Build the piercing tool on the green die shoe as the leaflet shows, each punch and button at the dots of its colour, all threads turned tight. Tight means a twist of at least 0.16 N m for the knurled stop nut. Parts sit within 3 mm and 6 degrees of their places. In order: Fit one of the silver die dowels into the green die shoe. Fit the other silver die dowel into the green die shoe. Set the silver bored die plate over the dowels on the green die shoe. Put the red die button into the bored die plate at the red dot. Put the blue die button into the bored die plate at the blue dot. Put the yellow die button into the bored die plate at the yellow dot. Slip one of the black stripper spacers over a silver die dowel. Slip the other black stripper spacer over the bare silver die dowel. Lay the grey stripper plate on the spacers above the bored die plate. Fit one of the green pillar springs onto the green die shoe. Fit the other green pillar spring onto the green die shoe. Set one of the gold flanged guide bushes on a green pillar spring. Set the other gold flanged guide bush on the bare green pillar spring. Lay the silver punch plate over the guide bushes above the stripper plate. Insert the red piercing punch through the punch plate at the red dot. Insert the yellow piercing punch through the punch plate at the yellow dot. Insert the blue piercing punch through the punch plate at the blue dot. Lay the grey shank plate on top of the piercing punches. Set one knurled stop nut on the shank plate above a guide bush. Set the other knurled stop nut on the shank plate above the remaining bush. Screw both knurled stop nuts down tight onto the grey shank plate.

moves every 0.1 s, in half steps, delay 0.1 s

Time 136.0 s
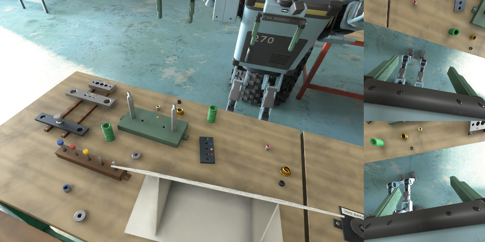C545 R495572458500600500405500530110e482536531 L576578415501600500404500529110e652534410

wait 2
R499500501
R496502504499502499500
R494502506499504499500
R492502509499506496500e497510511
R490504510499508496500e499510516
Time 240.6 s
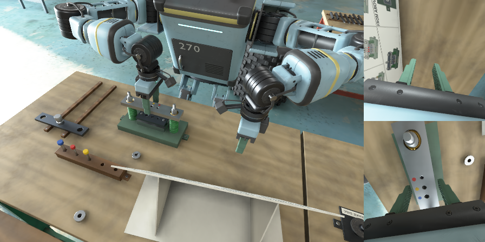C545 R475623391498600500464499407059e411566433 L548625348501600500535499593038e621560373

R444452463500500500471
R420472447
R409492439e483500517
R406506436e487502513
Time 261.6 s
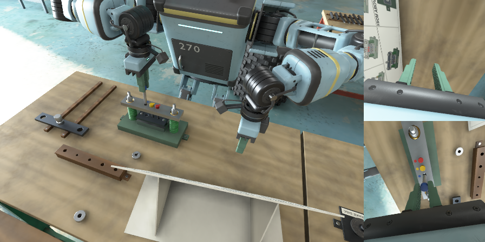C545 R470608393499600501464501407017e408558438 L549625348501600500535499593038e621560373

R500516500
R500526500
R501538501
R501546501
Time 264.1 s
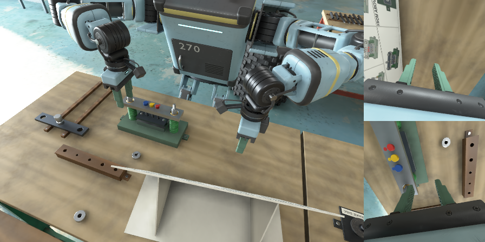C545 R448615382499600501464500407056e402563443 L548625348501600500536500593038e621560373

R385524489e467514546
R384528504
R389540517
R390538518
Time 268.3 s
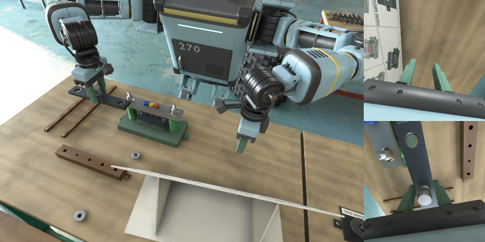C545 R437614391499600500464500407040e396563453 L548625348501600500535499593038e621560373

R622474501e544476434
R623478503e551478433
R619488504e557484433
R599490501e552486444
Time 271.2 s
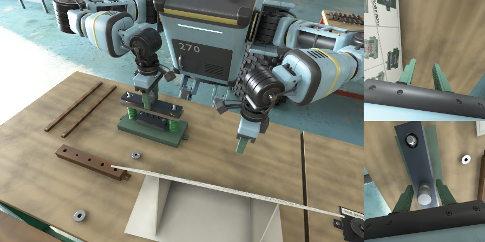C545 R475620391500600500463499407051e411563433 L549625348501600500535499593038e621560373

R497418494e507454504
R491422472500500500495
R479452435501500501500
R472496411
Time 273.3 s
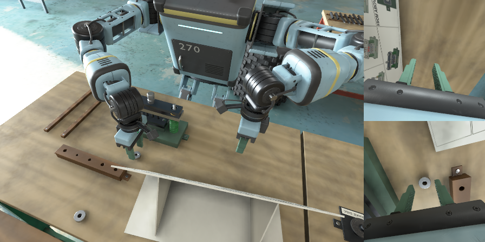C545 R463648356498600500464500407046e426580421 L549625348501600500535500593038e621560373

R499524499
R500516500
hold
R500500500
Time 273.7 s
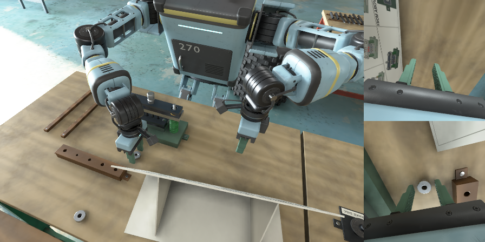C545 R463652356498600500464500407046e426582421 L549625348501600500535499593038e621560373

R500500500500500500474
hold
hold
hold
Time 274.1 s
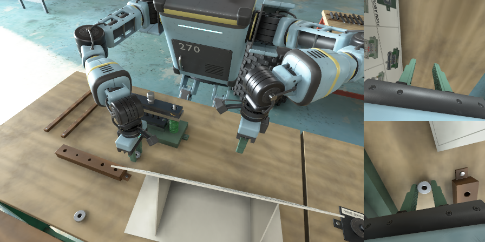C545 R463652356498600500464500407029e426582421 L549625348501600500535499593038e621560373

R501496501
R504480504
R509460508
R521438518
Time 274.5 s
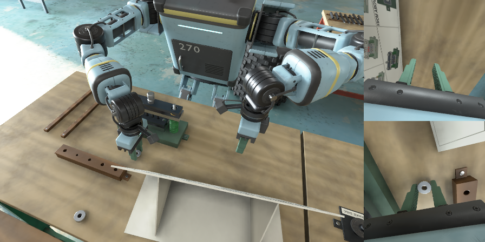C545 R464646357498600500464500407029e425580421 L549625348501600500535499593038e621560373

R534422531e490456504
R541410535e493448504
R542408538e500444503
R543410539
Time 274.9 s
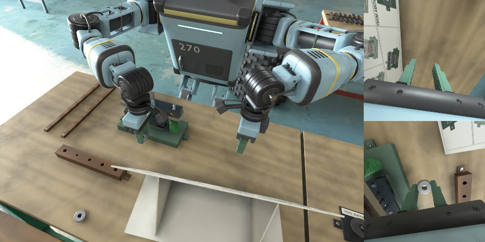C545 R473627365498600500464499407029e424570422 L549625348501600500535500593038e621560373

R547412540
R556428549
R563438556
R569452561e518466496
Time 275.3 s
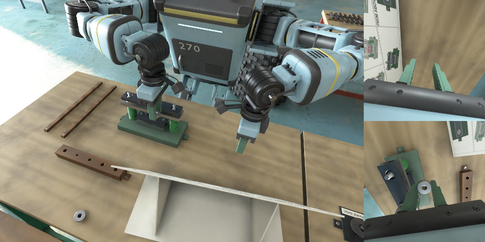C545 R486612375499600500464499407029e425561422 L549625348501600500535499593038e621560373

R566466559e524468493
R547490543
R529508525501500499500
R513510510
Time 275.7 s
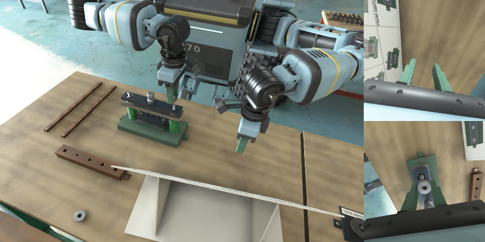C545 R495610383499600500464500407029e429558421 L549625348501600500535500593038e621560373

hold
hold
R501504499
R500508497
R500512497
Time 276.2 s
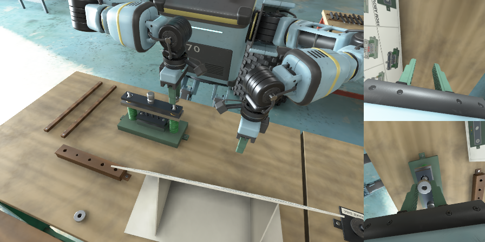C545 R496611383499600500464500407029e429558421 L549625348501600500535500593038e621560373

R500514500
R501514501
R500514500
R500516500
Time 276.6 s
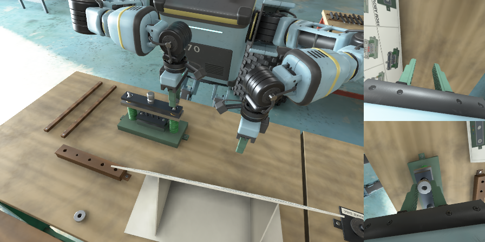C545 R496614383499600500464500407029e429560420 L549625348501600500535499593038e621560373

R500522500
R500514500
hold
hold
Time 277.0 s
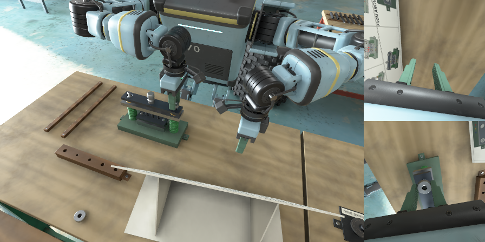C545 R496617383499600500464500407028e429561420 L549625348501600500535500593038e621560373

R501504501500500500513 L503478506
L507454513
L510426518
R499496499 L513414521
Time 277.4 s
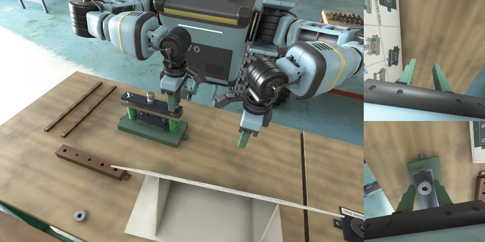C545 R496617383499600500464500407041e429562420 L550613351500600500535500594038e623557375

R493476496500498500500 L510426518
R479458490500496500505 L506452511
R446464475500488500500 L503478506
R412482459500480500500e457494527
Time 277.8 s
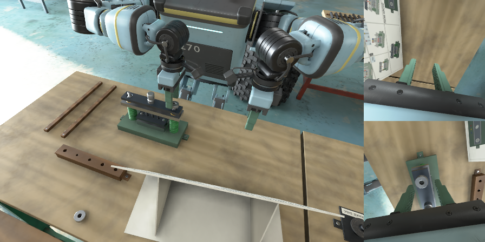C545 R490611381499600500468500405046e426559422 L552605353500600500535500594038e625553377

R393494449500474500500 Le499494501
R390500449499472501500
R393510449499474501500
R393522449500474500500
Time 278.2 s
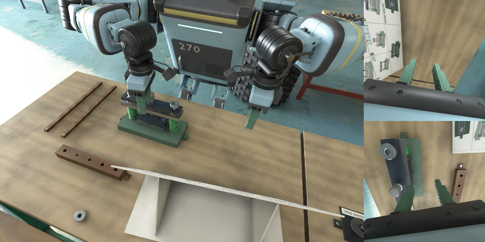C545 R467611371499600500487500401046e417561428 L551604353501600500535500594038e624552377

R395532451500474500500 L500500500
R399546452499474501500
R405556455499476501500
R409564456499478501500e496528501
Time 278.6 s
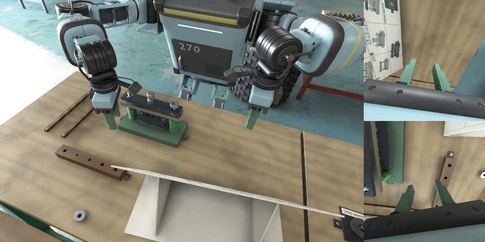C545 R445620361499600501506501400046e413568430 L551604353501600500535499594038e624552377

R412570459499478501500
R415572459499478501500
R417574459500480500500
R423570461500482500500
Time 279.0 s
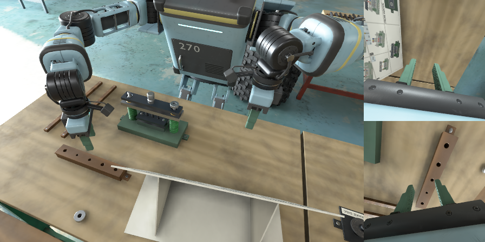C545 R425635352500600501521501402046e416576428 L551605353501600500535499594038e624552377

R447560474499486501500
R473546485499492501500
R491524492
hold
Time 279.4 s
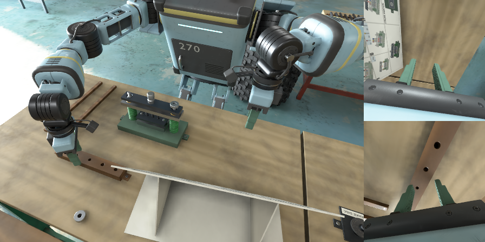C545 R417645349499600501528501404046e420582425 L551604353501600500535499594038e624552377

R501500499
hold
B501500500
B505504500
B513511500
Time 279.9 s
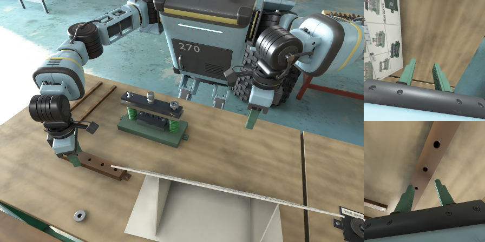C545 R418645348499600501528501404046e420582424 L551604353501600500535500594038e625552376

B523518500
B531524500
B537530500
B540532500
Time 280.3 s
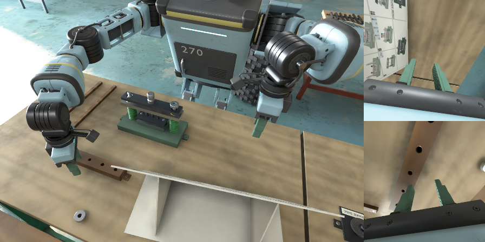C545 R422645336499600501528501404046e425582409 L555604340501600500535500594038e630552361

B541533500
B539531500
B535528500
B529524500
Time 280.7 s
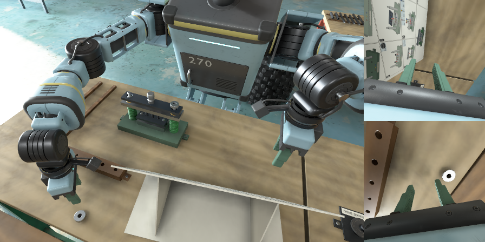C545 R430645312499600501528501404046e432582388 L563605316501600501535499594038e636552341

B522518500
B512510500
hold
hold
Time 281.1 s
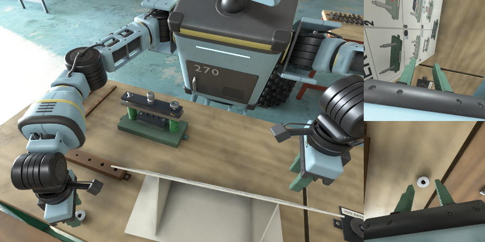C545 R432645304499600501528501404046e435582380 L566605308500600501535499594038e639552333

hold
hold
hold
hold
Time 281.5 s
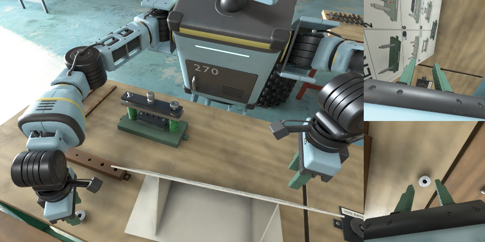C545 R432645305499600501528501404046e435582381 L566605309501600500535499594038e639552333

hold
R501514501 L487500510500484500506
R501528501 L473502519500464500500
R501534501 L458504532500446500500
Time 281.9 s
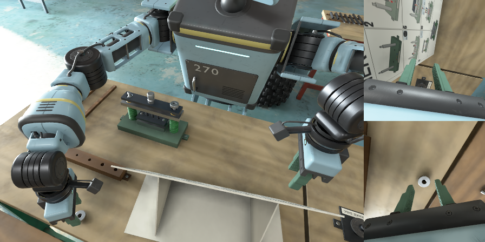C545 R432647305499600501528501404046e435583381 L564605311501600500527499596044e637551333

R500528500 L447504540500432500500e460478489
R500516500 L444504543500424500500e455474489
R500506500499500501474 L443502545500422500500e452476489
L443504545500422500500e448474491
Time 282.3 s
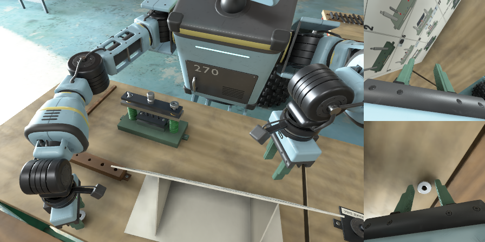C545 R432652305499600500528501404041e435585381 L552605320501600500470500595044e628547330

L443506545500422500500e446476492
L443504545501422501500e446476495
L443504545501422501500e442472499
L441504543500422500500e438472501
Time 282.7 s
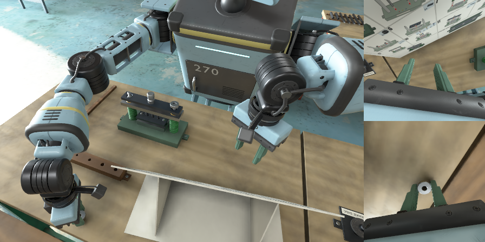C545 R432652305499600500528501404029e435585381 L541606329501600501427500569044e615541329

R500496503 L441504546500420500500e438472504
R506482511500496500500 L443504545499422501500e436472508
R513464524500494500500 L444506543499422501500e437474511
R523448545500490500500 L445506542501426501500e438474515
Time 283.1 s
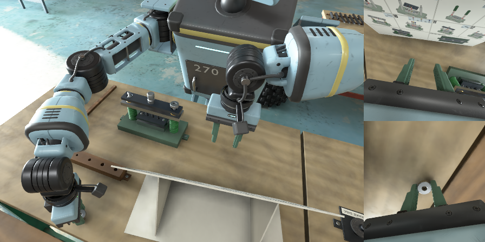C545 R434648307498600500530501405029e431583383 L527608339501600500401501510044e601535331

R535440565501484499500 L445504542501428501500
R544436579501480499500 L447504543500426500500
R548434583501480499500e448462556 L447506543500426500500
R549434587501480499500e455460554 L457512533500442500500
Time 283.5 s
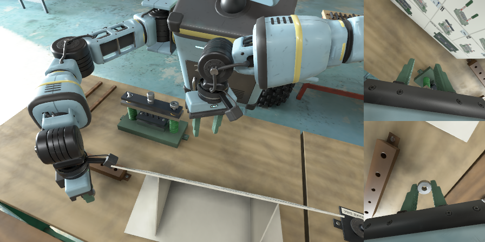C545 R443635322498600500542500409029e419576395 L515609349501600501410501457044e587529336

R549434587501480499500e464466549 L471522522500462500500
R551438588501478499500e470470546 L487520510501480501500
R552442590501478499500 L497508503
R554442591503478500500
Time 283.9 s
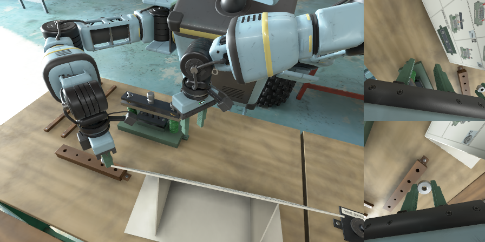C545 R452623339499600499554500416029e412569406 L511612352501600501419501441044e582529337

R552446593503478500500
R549448590501478499500
R549454587501478499500e492472523
R539472569503482500500
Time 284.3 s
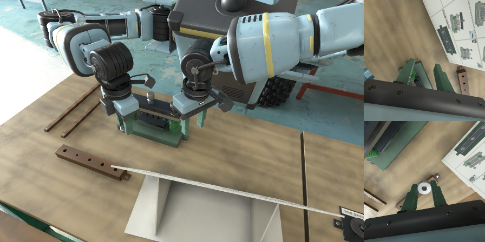C545 R465611360499600499569500427029e409564412 L511612352501600501419501441044e582529337

R525496544503490500500
R513504521
R504504507501498499500
hold
